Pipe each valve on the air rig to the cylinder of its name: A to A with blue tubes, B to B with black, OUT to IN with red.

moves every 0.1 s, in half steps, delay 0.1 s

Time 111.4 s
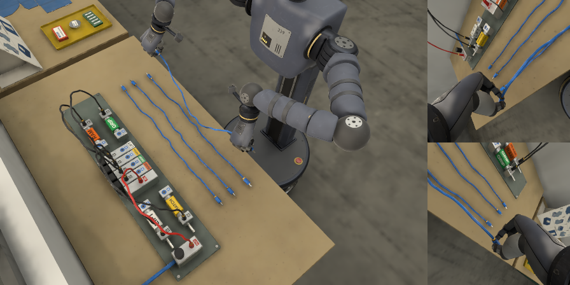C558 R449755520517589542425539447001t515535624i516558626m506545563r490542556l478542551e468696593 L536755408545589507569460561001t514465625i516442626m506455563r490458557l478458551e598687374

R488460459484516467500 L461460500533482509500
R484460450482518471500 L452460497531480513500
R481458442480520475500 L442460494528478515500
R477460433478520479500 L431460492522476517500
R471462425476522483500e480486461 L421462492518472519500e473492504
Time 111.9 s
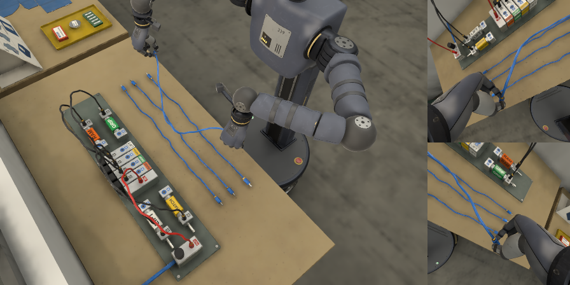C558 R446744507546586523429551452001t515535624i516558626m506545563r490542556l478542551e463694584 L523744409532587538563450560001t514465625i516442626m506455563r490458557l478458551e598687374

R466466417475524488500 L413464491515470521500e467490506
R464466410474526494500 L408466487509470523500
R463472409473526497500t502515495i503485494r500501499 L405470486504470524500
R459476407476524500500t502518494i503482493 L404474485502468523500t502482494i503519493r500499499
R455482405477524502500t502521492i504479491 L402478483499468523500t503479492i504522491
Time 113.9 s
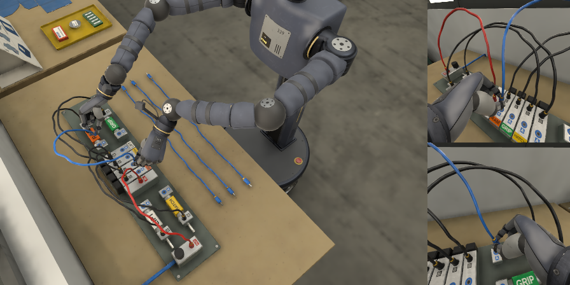C558 R399764422505580440401496487000t514536624i516557625m506545563r490543556l478542551e455711526 L442761392441581498502504600000t514464624i516442626m506455563r490457556l478458551e545703399

R498518501t503517493i503483493 L500520500498498501500t503482494i504520492l500500499
R501506502t503513496i502487496 Lt502486495i502516494
Ri501487495
Lt504487495i498517493
Lt505485495i503516494
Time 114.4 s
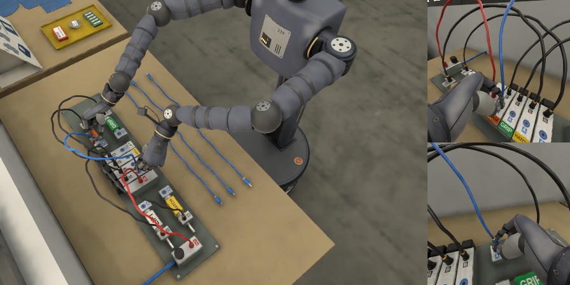C558 R399768422502580440401494488001t515536624i517558626m506545562r490543556l478542551e455713526 L441765392440580496500506600001t514464624i516442626m506455562r490457556l478458550e544705400

hold
hold
hold
hold
hold
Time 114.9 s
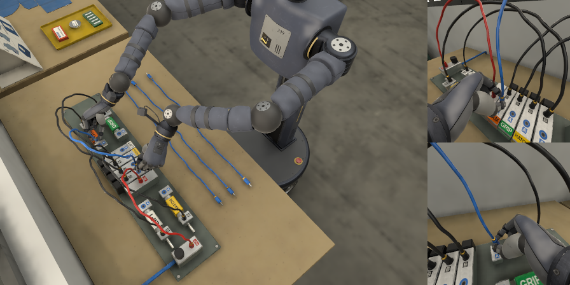C558 R399768422502580440401494488001t515535624i517558626m506545562r490543556l478542551e455713526 L441765392440580496500506600001t516465624i518442626m506455562r490457556l478458550e544705400

R501502494 L501502502t502486495i500515494
R502506489t502513496i501488496e504496488 L501504502
R504510485 L502508503t502486496i501514495e495498503
R504512488t502512496 L501510502
R502516496 L501512502t502487496i502513495
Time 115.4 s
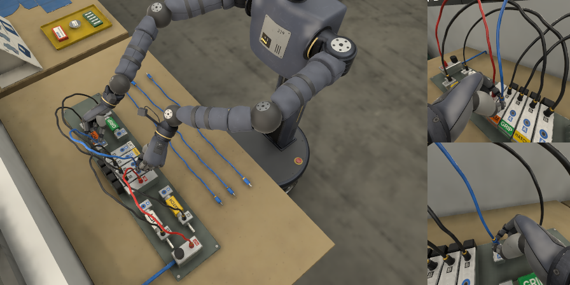C558 R399769420502580440401494488001t515536624i516558626m506545562r490543556l478542551e456713522 L442767392440580496501506600001t516465624i516442626m506455562r490457556l478458550e544705401

R502516503 L501516502
R500510507 L500512500
R500506510 L501510502t501486496i503515495
R499504508 L500510500500500500500t501484495i503517494l501500501
Lt500482494i503520493
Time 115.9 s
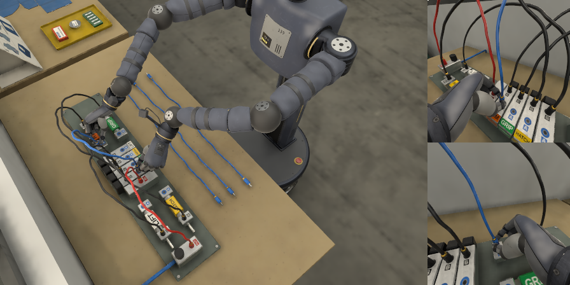C558 R400772421502580439401494488001t516536624i516558626m506545562r490543556l478542551e456714523 L442768392440580496500506600001t517464624i516442626m506455562r490457556l478458550e544706401

Rt501513495i502486495 Lt500480493i503523491
Rt501516494i502484494 Lt501478491i505525489
R498506501502502499500t502519493i503480492 L500510503499498498500t501476490i505527487
R501510502500512500500t502521492i504478491 L498510501499488498500
R505512504501522502500t502523490i504476489 L498512504499480498500i505526488
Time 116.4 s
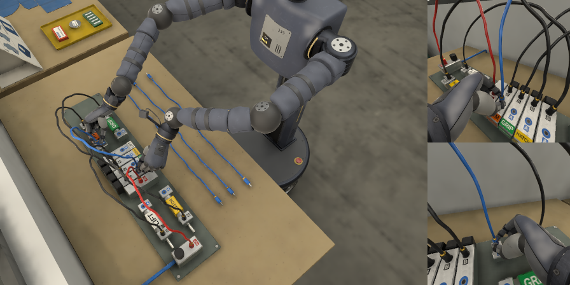C558 R399772421501580440401494489000t516536624i516558626m506545562r490543556l478542551e456715523 L442769392440580494499507600000t515464624i516442626m506455562r490457556l478458551e543707402

R504510502501518502500i505476489 L498512504499484498500
Rt502522491
hold
hold
R501504502 L500506503500500500500
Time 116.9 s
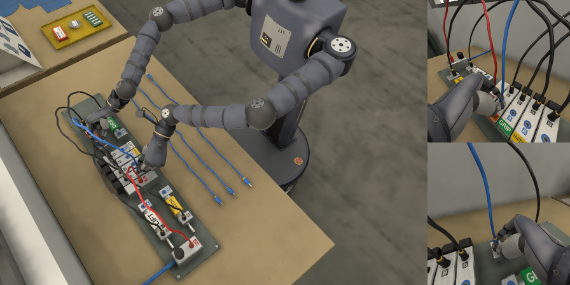C558 R400773422495580440400493499000t516536624i516558626m506545562r490543556l478542551e457716523 L442770392441580488490507599000t515464624i516443626m506455562r490457556l478458551e541708405

Rt503529486i506470485m500500501 Lt504469486i507532484m500500501
R502504499500504500500t504535482i508464480 L498506501500502500500t505463481i508538478
R502504499500508500500t504536481i508464479 Lt505462480i508538477
L500506500
R501506502
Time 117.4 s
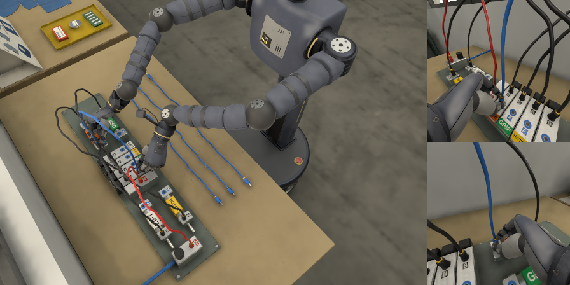C558 R400773422492579440400492503000t516537624i516558626m507545563r490543556l478542551e457717522 L441770392440579488490508599000t515463624i516443626m507455563r490457556l478458551e541708405

R503512500501506502500 L498512501499496498500
R503520500501512502500 L498520501497492500500
R503528500502516503500 L498530501496492498500
R502534499502514503500 L498538501498492497500
R500536497502510503500 L497540500498492497500
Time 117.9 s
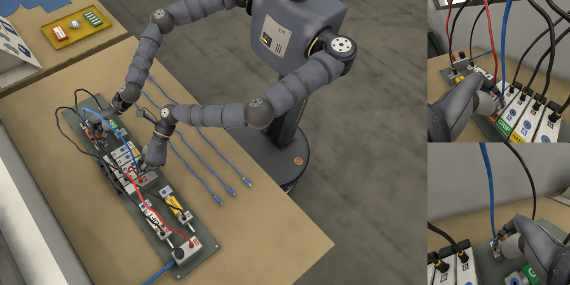C558 R400775422485579440401490511000t516537623i516558626m507545563r490543556l478542551e458720520 L441771392441579483486510598000t516463624i516442626m506455563r490457556l478458551e539711408

R500534497503506500500 L496538501
R500534497503504498500
L496534501
hold
hold
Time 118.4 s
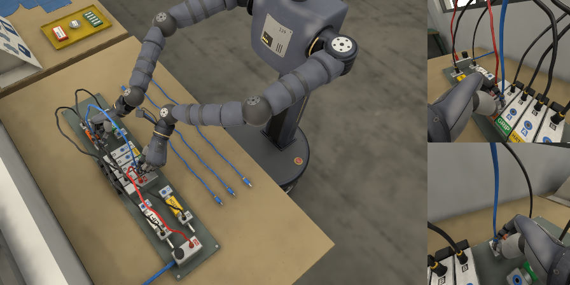C558 R400776422481578441402488515000t517538623i516559626m507545563r490543556l478542551e459721519 L442772392441578480483512598000t517462624i517441626m506455563r490457556l478458551e538712410

hold
R498520497504500495500 L496522498507500495500
R496510498503500490500 L498510497509500496500
R496500498502500489500e494484502 L498498497509500499500
R497492500501500492500 L500490497507500500500
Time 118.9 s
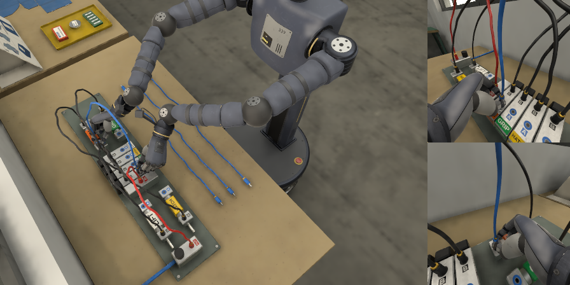C558 R400775422484579441402491515000t517538623i516559626m507545563r490543556l478542551e458719520 L441772392441579483483509598000t517462624i516441626m506455563r490457556l478458551e539711408

R497490500 L500490497
Lt504466483i507536480m500500499
Rt504532484i507466482m500500499 Lt506463480i508539477
Rt505535481i508463479 L502492499500500500500
hold
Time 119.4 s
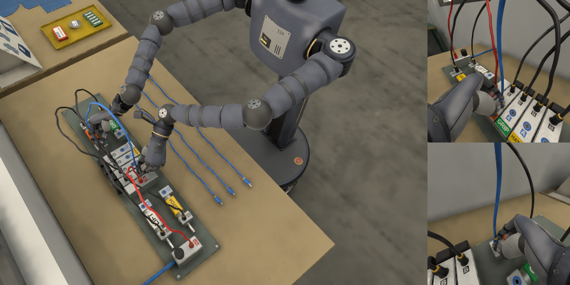C558 R400775422486580441401494515000t515537624i516558626m507545563r490543556l478542551e458718520 L441771392442580485483506598000t515463624i516442626m507455562r490457556l478458551e539710407

Rt506536481
hold
hold
hold
hold
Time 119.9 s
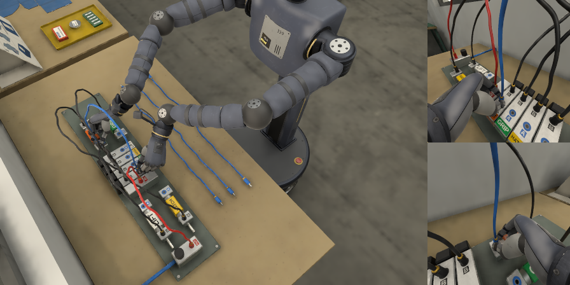C558 R400775422486580441401494515000t516537624i516558626m507545562r490543556l478542551e458718520 L441771392442580485483506598000t515463624i516442626m507455562r490457556l478458551e539710407

hold
hold
hold
hold
hold
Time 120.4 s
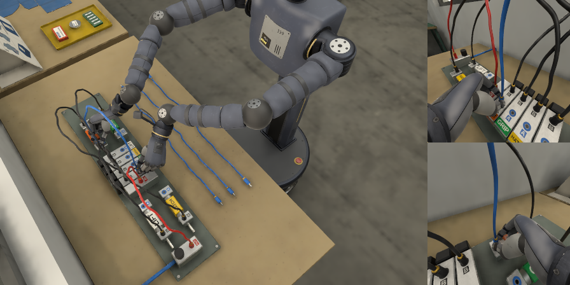C558 R400775422486580441401494515000t516537624i516558626m507545562r490543556l478542551e458718520 L441771392442580485483506598000t515463624i516442626m507455562r490457556l478458551e539710407

Lt507462479i508538478
hold
hold
hold
hold
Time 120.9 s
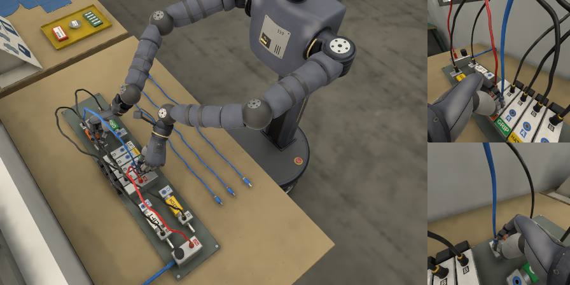C558 R400775422486580441401494515000t516537624i516558626m507545562r490543556l478542551e458718520 L441771392442580485483506598000t515463624i516442626m507455562r490457556l478458551e539710407

Rt507536480i508464479
hold
hold
hold
Lt508462479
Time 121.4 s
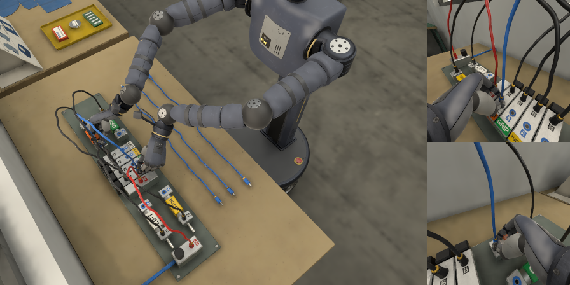C558 R400775422486580441401494515000t516537624i516558626m507545562r490543556l478542551e458718520 L441771392442580485483506598000t515463624i516442626m507455562r490457556l478458551e539710407

hold
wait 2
R501496502t505525489i505475489 L503496500t505474488i505527488
R501498502t501506498i501494498 L503498500t501494498i501507498
Rt500499500i500501500 Lt500501500i500499500
R500500500t500498500i500502500 L503500500t500502500i500498500
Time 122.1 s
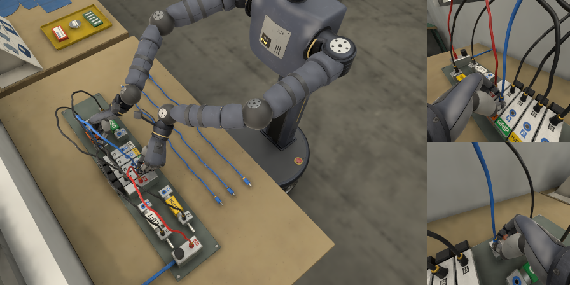C558 R400775422486580441401494515002t516535624i516559626m507545562r490543556l478542551e458718520 L441771392442580485483506598002t515465624i516441626m507455562r490457556l478458551e539711407

Rt500497500i500503500 Lt500502500i499497500
R501498502t500497500i499503500 L503500500t500504499i499495499m500500501r500501501
R504484509 L510486503i499497499m500501505r500502503l501502503
R507464520i500501500m500499503r500498502l500499502 L519466506t500502500i500499499m500501504r500503504l501503504
R516442540506498501500m500499504r500499503l500499503 L539444510498504494500m500501507r500502506l500501504
